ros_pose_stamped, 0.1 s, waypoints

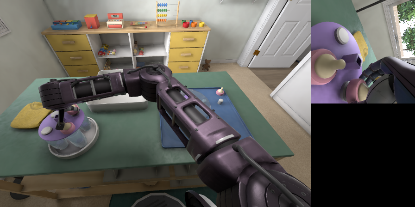R 559 151 162, 42 -26 -87, 53 85 0, 39, tips 12 14 104, 18 65 106, 2 66 106, -11 59 102, -23 61 92. Base. Head -24 47. Camera 124 -33 545, 62 -27 -73, -40 -92 0
pose: {position: {x: 0.5589, y: 0.1515, z: 0.1623}, orientation: {x: 0.266, y: 0.929, z: -0.069, w: 0.249}}
gripper: {position: 0.0390}
thumb: {thumb_x: 0.0123, thumb_y: 0.0136, thumb_z: 0.1043}
index: {index_x: 0.0181, index_y: 0.0648, index_z: 0.1055}
middle: {middle_x: 0.0024, middle_y: 0.0657, middle_z: 0.1057}
ring: {ring_x: -0.0108, ring_y: 0.0592, ring_z: 0.1022}
little: {little_x: -0.0233, little_y: 0.0609, little_z: 0.0920}
base: {forward: 0.0000, left: 0.0000, turn_left: 0.000}
head: {pan: -0.413, tilt: 0.822}

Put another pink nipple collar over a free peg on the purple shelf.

pose: {position: {x: 0.5573, y: 0.1510, z: 0.1597}, orientation: {x: 0.267, y: 0.932, z: -0.067, w: 0.235}}
gripper: {position: 0.0246}
thumb: {thumb_x: 0.0136, thumb_y: 0.0279, thumb_z: 0.1017}
index: {index_x: 0.0173, index_y: 0.0560, index_z: 0.1043}
middle: {middle_x: 0.0031, middle_y: 0.0601, middle_z: 0.1046}
ring: {ring_x: -0.0108, ring_y: 0.0597, ring_z: 0.1022}
little: {little_x: -0.0233, little_y: 0.0616, little_z: 0.0920}
head: {pan: -0.399, tilt: 0.822}
